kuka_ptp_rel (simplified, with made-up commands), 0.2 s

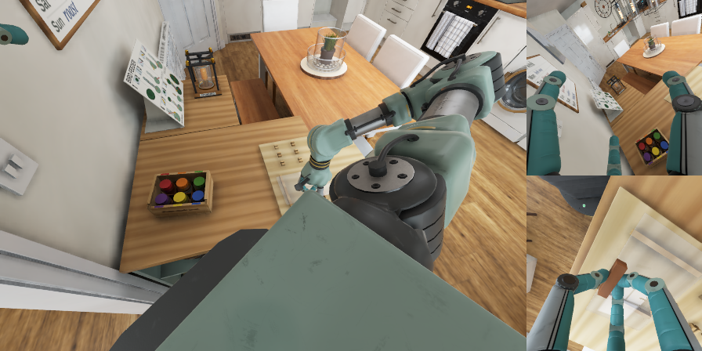R joints 58 95 -102 129 86 -67 91, 197 -439 71, -9 6 -99, 84 -54 -11, 9, tips 0 -17 145, 5 9 143, -5 9 142. L joints 162 21 -125 123 29 -18 -139, 430 -95 659, 58 -77 -25, -81 -59 -6, 142, tips 0 82 147, 71 -41 147, -71 -41 147. Torso joints 486. Base. Head -47 54. Camera 74 -57 682, 40 -43 -81, -73 -68 0

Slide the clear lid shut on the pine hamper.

R: PTP_REL {A1 6.30, A2 0.83, A3 -4.52, A4 0.70, A5 1.60, A6 -2.18, A7 0.00}
R: GRIP(25.9)
L: PTP_REL {A1 0.02, A2 -0.11, A3 -0.10, A4 -0.08, A5 -0.33, A6 0.08, A7 0.33}
